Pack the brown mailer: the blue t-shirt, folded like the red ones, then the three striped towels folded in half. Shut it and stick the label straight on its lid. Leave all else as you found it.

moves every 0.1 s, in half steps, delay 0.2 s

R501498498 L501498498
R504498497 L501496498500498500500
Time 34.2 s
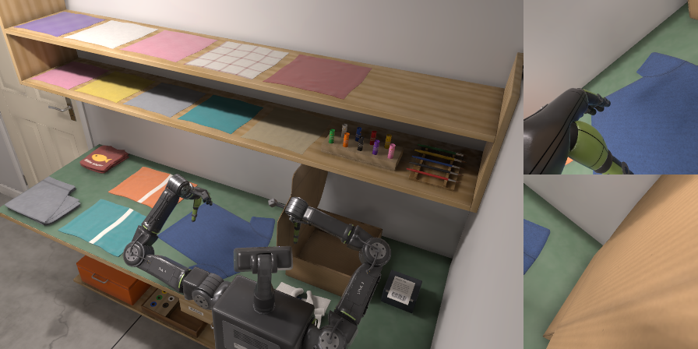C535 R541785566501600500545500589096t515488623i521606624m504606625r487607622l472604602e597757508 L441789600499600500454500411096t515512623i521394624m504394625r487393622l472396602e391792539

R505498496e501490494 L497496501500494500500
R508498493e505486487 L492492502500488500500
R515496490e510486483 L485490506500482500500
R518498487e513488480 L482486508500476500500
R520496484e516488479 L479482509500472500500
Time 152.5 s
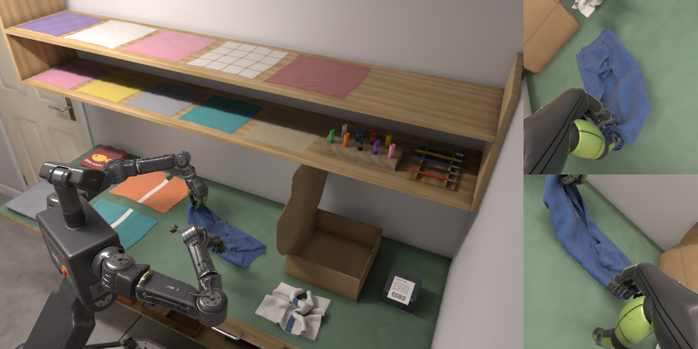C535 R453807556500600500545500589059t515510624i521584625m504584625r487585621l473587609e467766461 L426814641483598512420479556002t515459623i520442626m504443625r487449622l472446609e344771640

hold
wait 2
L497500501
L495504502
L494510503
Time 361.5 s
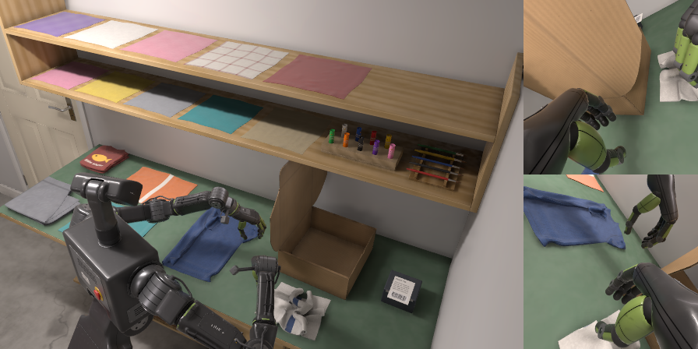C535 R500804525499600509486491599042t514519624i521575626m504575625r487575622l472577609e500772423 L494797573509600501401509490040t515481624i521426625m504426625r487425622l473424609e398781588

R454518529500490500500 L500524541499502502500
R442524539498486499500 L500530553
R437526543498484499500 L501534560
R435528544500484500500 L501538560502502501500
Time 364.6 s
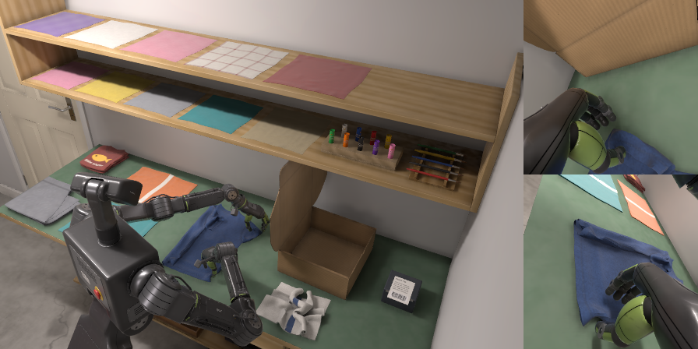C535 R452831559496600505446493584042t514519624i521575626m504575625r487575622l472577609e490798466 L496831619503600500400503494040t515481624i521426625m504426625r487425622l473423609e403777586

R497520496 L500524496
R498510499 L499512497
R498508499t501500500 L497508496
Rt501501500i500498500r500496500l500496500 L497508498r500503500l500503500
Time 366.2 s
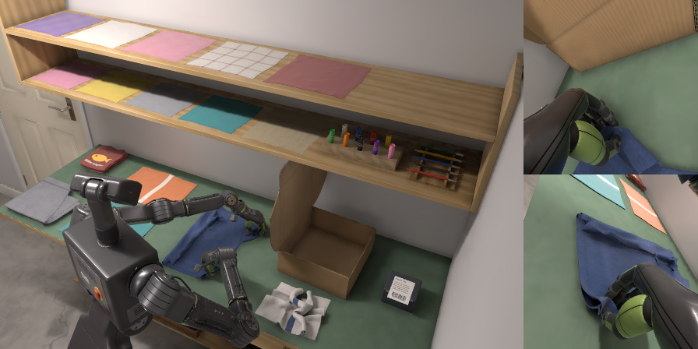C535 R451836560496600507446492584006t516541620i521560623m504565624r487564622l473566609e489800466 L495836619504600500400504494009t516462621i521440624m504436624r487436622l473435609e404780585

R498502499t500503500i500497500m500498500r500497500l500498500 Li500504499r500504500l500504500
Rt500504499i500497499m500497500l500498500 Lt500495499i500504499m500504499r500504500l500504500
Rt501505498i500496499m500497500r500497500l500498500 Lt500495499
Rm500497500l500498500 Lt500496499r500502500l500502500
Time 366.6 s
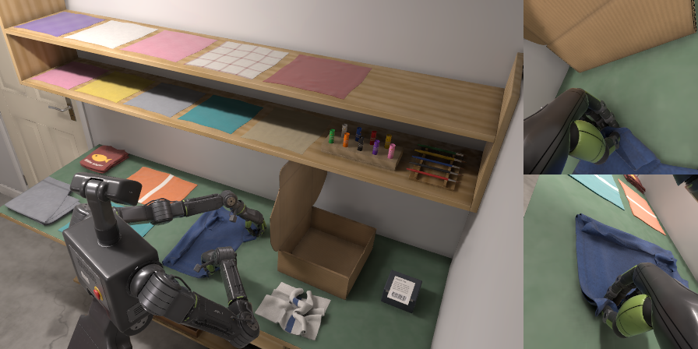C535 R450835561496600508446491584003t516542621i521558623m504563624r487560622l472562609e488800466 L495836619504600500400504495003t516459621i521443623m504440624r487441622l472439609e402781585

Rt500503499r500498500l500498500 Lt500498500i499502500m500501500r500502500l500502500
Rt500502500i500497500 Lt500501501i499500501m500500501
Rr500499500 Lt500502501
Rt501505499i500495499m500498500r500499500l500499500 Lt500496499i500504499m500503500r500502500l500502500
Rt501507498m500497500r500498500l500498500 Lt501493498i500506498m500504499
R499502497i500494499 Lt501491497i500506498m500504499
Rt501507497r500498500 Li500506498m500503499r500502500l500501500
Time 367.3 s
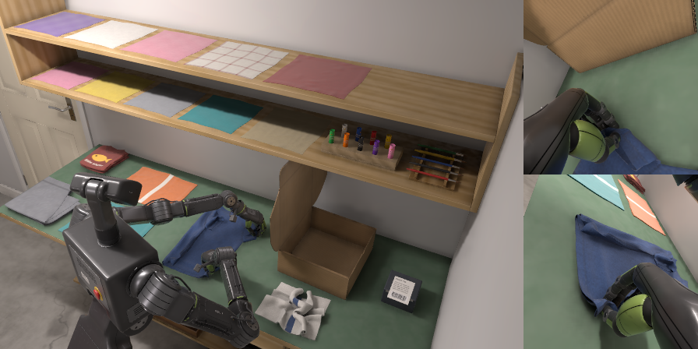C535 R450835561496600508446491584002t516542621i521557624m504560624r487558622l472559609e488800466 L495836618505600500400505495002t516460622i520444624m504442624r487445622l472443609e402780585

Rt501508497m500497499l500499500 Lt501491497
Ri499493498m500497499r500498500l500498500 L498500499i500507498m500503499l500501500
hold
R499502497t501509497 Lt501490497l500501500
R499502497m500498500r500498499 L497500498i499507497r500501500l500501500
Li499508497m500503499
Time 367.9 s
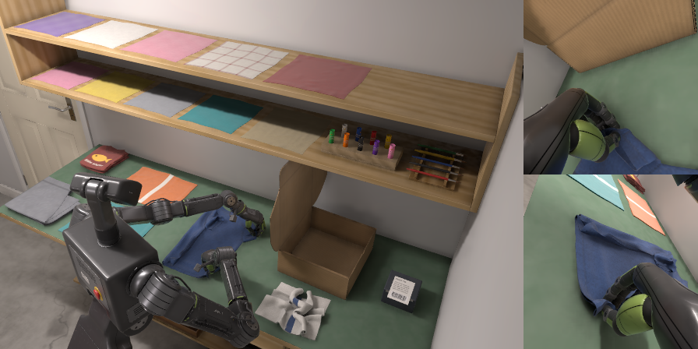C535 R450835561495600508446491584000t516542622i520557625m504557624r487555622l472556609e489800466 L495836619505600500400505495000t516459622i521445625m504444624r487447622l472445609e402780585

Ri500492497m500497499l500499500 Ll500501500
Rt501510496m500497499 Lt501490496
R499502497 L498500499m501504499r500501499
R499500497 L496492500501500498500
R497496498 L493482501500500496500
R496492500498500499500 L488474505500502496500t501489496l501501500
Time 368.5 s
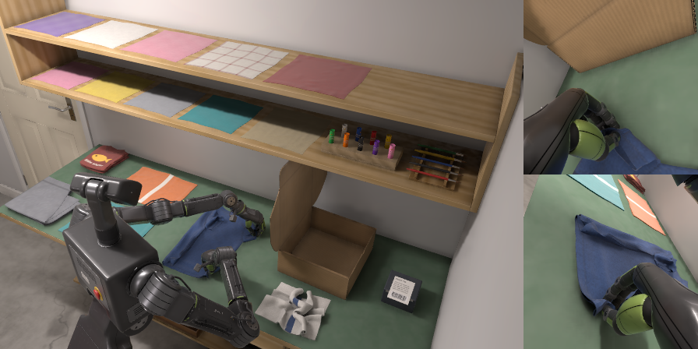C535 R450835561496600508446491584000t516542622i521557625m504557624r487554621l472555609e489800466 L495836619505600500400505495000t516459622i521444625m504445625r487449622l472446609e402781586

R493488501 L483468506500502496500
R492484502498500499500 L478466506499500493500
R491484504498498499500 L474464510500500491500
R488484505498498499500 L468462517500500491500i499509497
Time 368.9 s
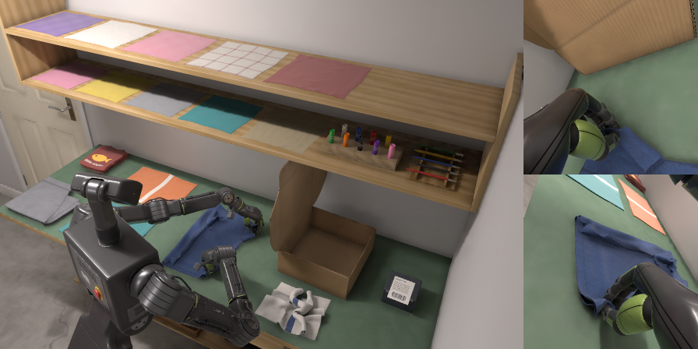C535 R450834561496600507446492584000t516542622i521557625m504556624r487553621l472555609e489800468 L493831620508600501400508496000t516458622i521444625m504445625r487449621l473447610e395783589

R486486504 L462462520499500493500e456500526
R484486507498500499500 L456466521499502493500
R482486508 L450468525500502491500r500501500
R481488510497500496500 L444474526499500490500
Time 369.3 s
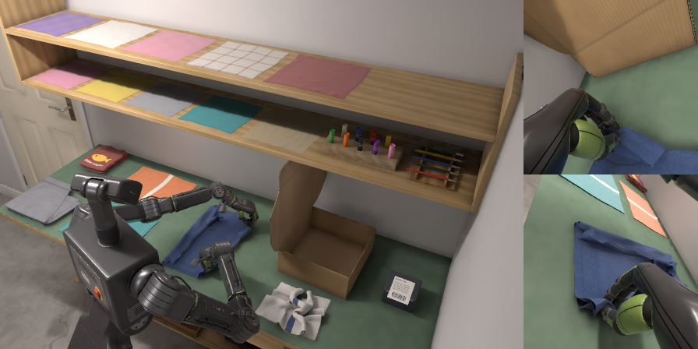C535 R447831562496600505445494583000t516542622i521557625m504556624r487553621l472555609e488799471 L486823623514599501401514496000t516459622i520444625m504445625r487449621l473447609e385784595

R479490509497498496500 L441478529499500490500
R478492511 L440486531500502491500
R479494509498500499500r500499500 L441494531500502491500
R481498510498500499500 L443502528500500491500
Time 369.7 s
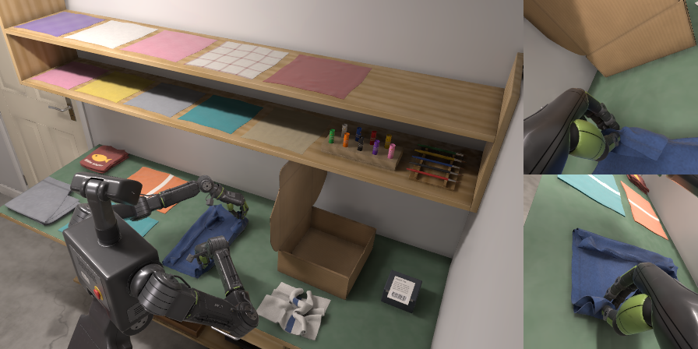C535 R443829564498600503444496583000t516542622i521557625m504556624r487553621l472555609e487799476 L474818629521598501402521496000t516459622i520444625m504445625r487450621l473447609e372786598

R482502508498498499500 L447508525500500491500
R483504506 L453516522500502491500i500510497
R486504504498500499500 L460520519500502491500
R489506503498500499500 L466522516499500493500l500501500
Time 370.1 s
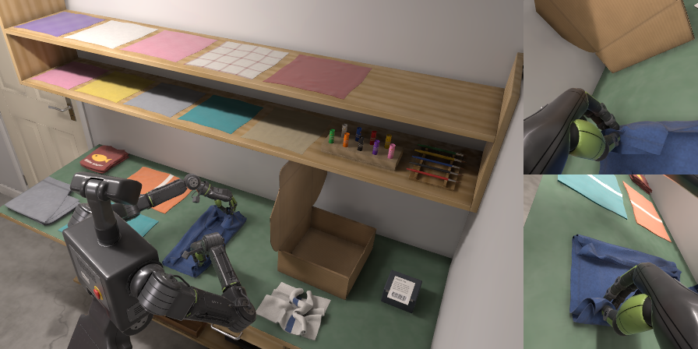C535 R439829567499600502443498582000t516542622i521557625m504556624r487553621l472555609e485799480 L462819636528596501404528497000t516459622i520444625m504445625r487450621l473447609e361789598

R492508502 L473524512499500493500m500504498
R492508502 L479526509499500493500t501488495
R493506501498498499500 L483524506501500494500
R496506500 L487522502500500496500
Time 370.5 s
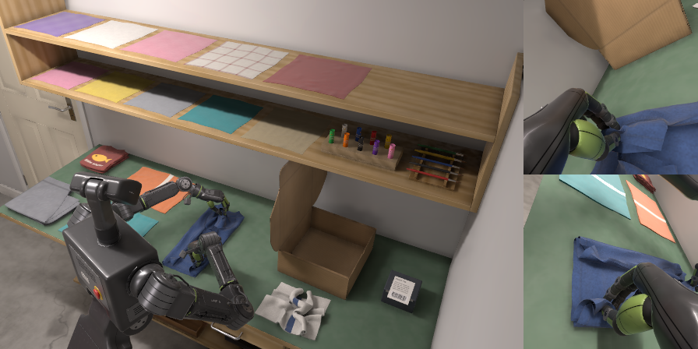C535 R437831568499600501443499582000t516542622i521557625m504556624r487553621l472555609e483800482 L456825639534594500406534498000t516459623i521445626m504445625r487450621l473448609e356792596

R498506499 L490520501500500496500
R499504497 L496512500
hold
hold
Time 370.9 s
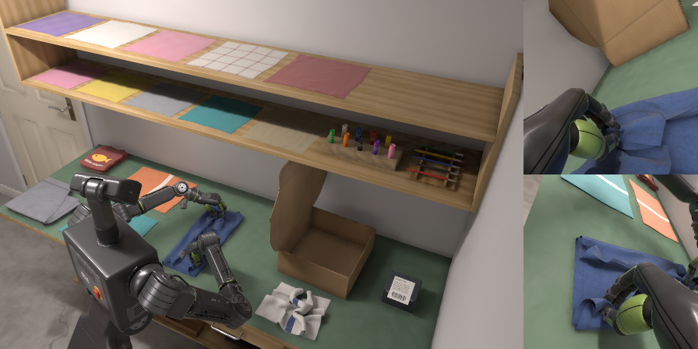C535 R436832569500600500443500582000t516542622i521557625m504556624r487553621l472555609e483800482 L453830640537593500407537498000t516459623i521445626m504446624r487450621l473448609e355795594

hold
hold
L502496497
R500498496 L505496496
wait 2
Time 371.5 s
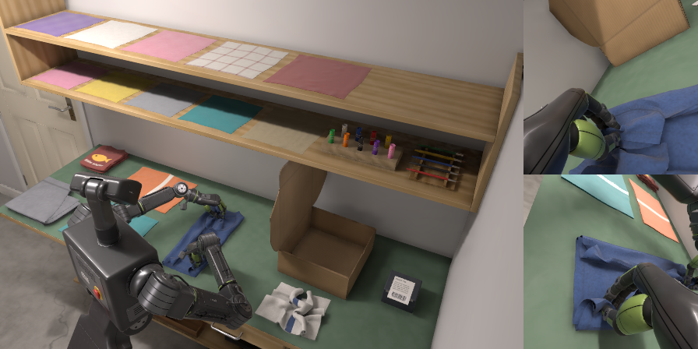C535 R436833569500600500443500582000t516542622i521557625m504556624r487553621l472555609e483800482 L454830640537593501407537498000t516459623i521445626m504446624r487450621l473448609e356795594

hold
R497498501t501509497 Lt501489496m500503499
R495498504t500502499i500498499m500502500r500505501l500504500 L497496498t500496498i500502498m500498500r500494501l499494501
R494498506t500490502i500507500m500509501r501509500l500512501 Lt499510501i500491500m500489501r500485501l499489500
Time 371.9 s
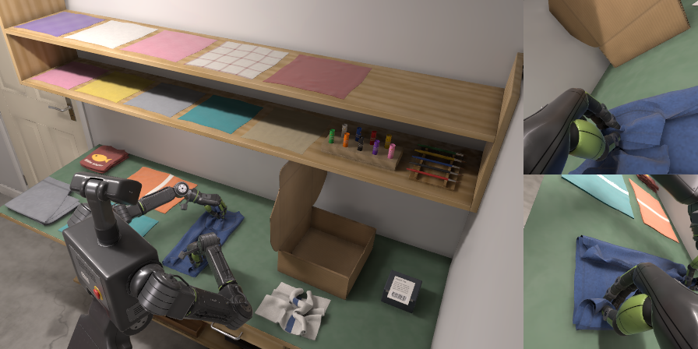C535 R436833569500600500443500582000t516542622i521557625m504556624r487553621l472555609e483800482 L454830640537593501407537498000t516459623i521445626m504446625r487450621l473448609e356795594

R495498504t499483502i500512500m500512501r501512500l500514500 Lt499518502i500485500m500484501r500481501l499480500
R495498504t499482502i500513501m500511501l500510500 L498496499t499520502i500484500m500486500r501487500l500487500
R494498506t500489501i500508501r500509500l500507499 Lt500512501i500491500m500492500r500491499l501492500
R494498506i500502500m500502500 L497494498l501495499
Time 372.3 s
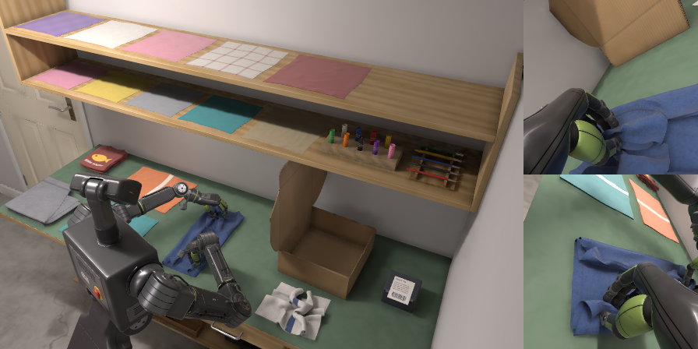C535 R434833570500600500443500582024t515528624i521567625m504567625r488564621l472568609e482800484 L453830640537593500407537498027t515473624i521432625m504431625r487432622l472431610e355795594

R494496506 Lt500501500r500497500
R493496508 L497496498
R493496508
R493496508 L498496499
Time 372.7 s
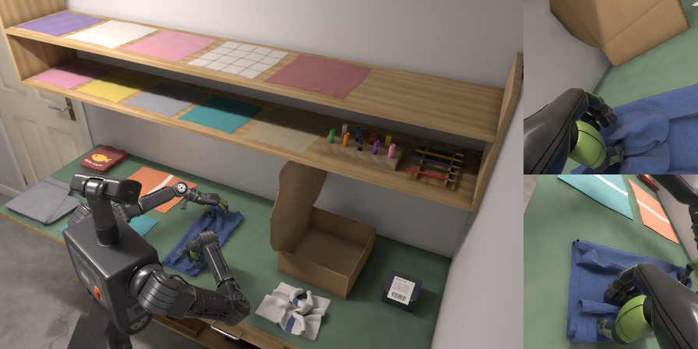C535 R433832572500600500443500582030t515524624i521569625m504569625r488569622l472572609e481800486 L453829640537593501407537498034t515478624i521429625m504429625r487428622l473427609e355795595

R494496506 L498494499
R496488503501504498500 L496488500
R500474500501506498500 L494478499500498504500
R501454498500510500500 L494460499500494509500
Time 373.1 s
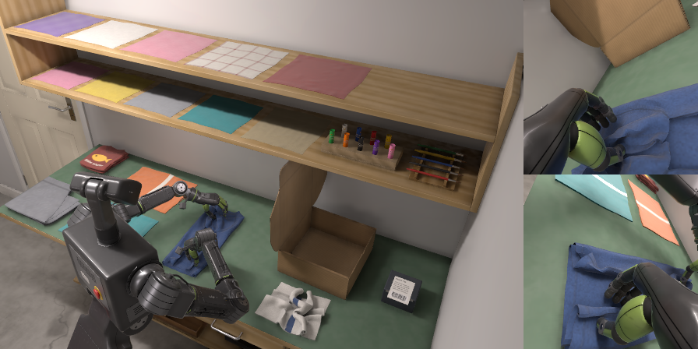C535 R432832574500600500444500583030t515524624i521569625m504569625r488570622l472572609e480800488 L452829641537593500407537498034t515478624i521429625m504429625r488428622l473426609e354794595

R501438498500516500500i500501500m500501500r500501500l500501500 L493446496500492512500e485468524
R501434498503522499500 L494440494499488513500
R505438498504526500500t500499500i500502500m500502500r500502500l500502500 L497440489498484515500t500501500i500499500m500499500r500499500l500499500
R515444497504530500500m500501500 L504442484497480514500
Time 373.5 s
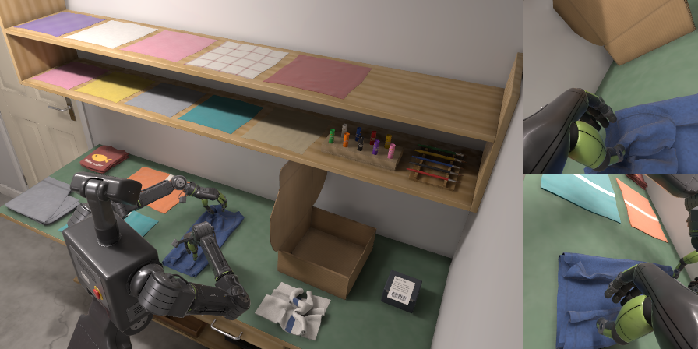C535 R432820574500600500453500588031t515524624i521570625m504570625r488570622l472572609e481797491 L450819641530595502405530492034t515478624i521429625m504429625r488428622l473426609e351788599

R527450497504530500500t500498500i500502500m500502500r500502500l500502500 L510446483496478511500i500498500m500499500l500498500
R539454496504530500500t500498500 L517452477497478510500t500501500i500499500m500499500r500499500
R550456496504530500500t500497500i500502500m500502500r500502500l500502500 L522454473497476510500t500501500i500499500m500499500r500499500
R559462496504530500500t500498500 L530458466497476510500m500499500r500499500
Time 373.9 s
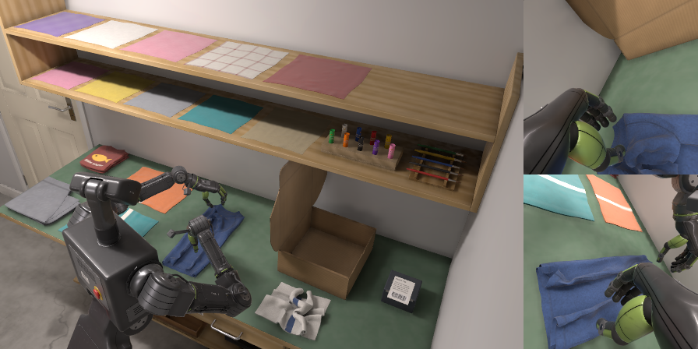C535 R437809574500600504474496596034t515522624i521572625m504572625r488572622l472574609e482795491 L452808638520598504405521476037t515479624i521427625m504427625r488427622l472425609e352784602

R565470497506528501500t500498500i500502500m500502500r500502500l500502500 L536462465497476510500t500501500i500499500m500499500r500499500l500499500
R566480496504526500500m500501500 L538472464498480508500t500501500
R559486496504522500500m500501500 L535480467498482508500
R545490497503516499500t500499500 L526488473499488506500
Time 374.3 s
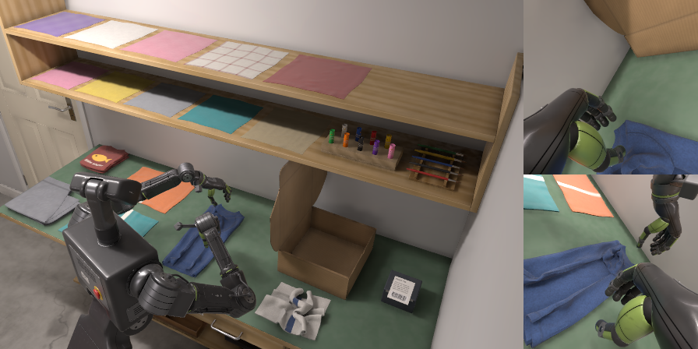C535 R451803574500600507495493600038t515520624i521574625m504574625r488574622l472576609e486794488 L459801631513599505410514459038t515480624i521426625m504426625r488426622l472424609e361781603

R529496498502510501500 L517490482500492504500
R513498498 L506496490
hold
hold
